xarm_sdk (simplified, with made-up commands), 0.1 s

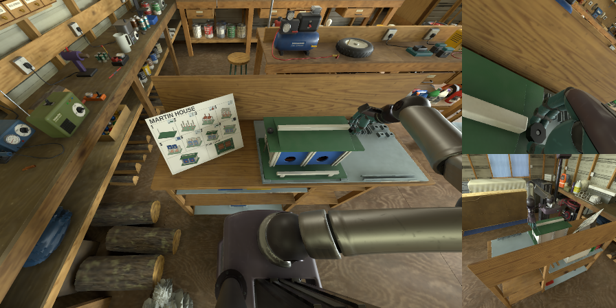R 503 -408 207, -1 0 -100, 97 -22 -1, 21, tips 13 27 124, 24 63 125, 7 64 125, -10 41 57, -21 41 52. Base. Head 0 56. Camera 13 150 729, 56 0 -83, 0 -100 0
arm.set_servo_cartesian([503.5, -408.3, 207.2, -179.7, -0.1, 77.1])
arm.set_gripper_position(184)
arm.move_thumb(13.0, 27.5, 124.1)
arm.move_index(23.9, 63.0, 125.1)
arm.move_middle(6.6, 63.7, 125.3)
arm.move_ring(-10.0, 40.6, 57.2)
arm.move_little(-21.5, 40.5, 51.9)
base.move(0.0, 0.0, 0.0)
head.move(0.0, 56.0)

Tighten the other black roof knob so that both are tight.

arm.set_servo_cartesian([503.2, -407.3, 207.5, -179.6, -0.1, 52.1])
arm.set_gripper_position(49)
arm.move_thumb(19.0, 59.5, 111.1)
arm.move_index(20.9, 47.0, 119.1)
arm.move_middle(5.8, 47.6, 118.1)
arm.move_ring(-10.4, 40.8, 57.1)
arm.move_little(-21.3, 41.1, 51.5)
